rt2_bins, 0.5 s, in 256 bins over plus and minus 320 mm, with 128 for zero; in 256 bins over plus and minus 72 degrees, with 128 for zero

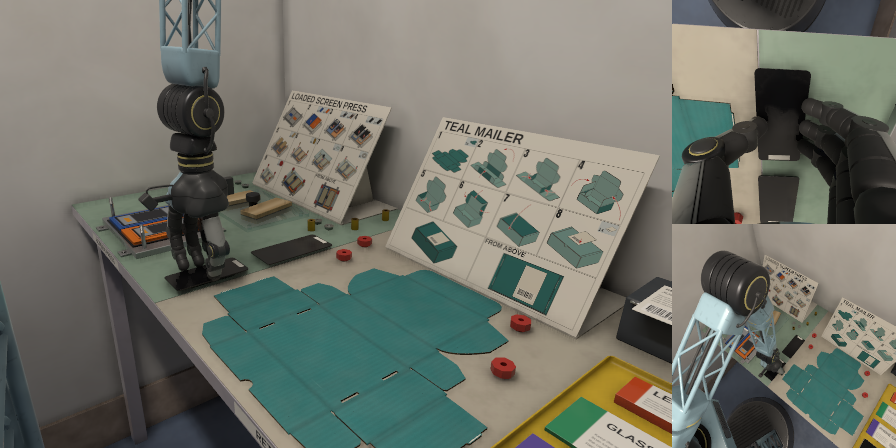R 260 -386 33, 1 0 -100, 93 36 1, 41, tips 0 -34 176, 30 30 178, 0 30 178, -30 30 178. Base. Camera -603 -370 435, 89 -28 -37, -29 -96 1

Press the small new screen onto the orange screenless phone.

0 158 138 150 128 128 128 212 128 128 128 128 128 128 128 128 128 128 128 128 128 128 128
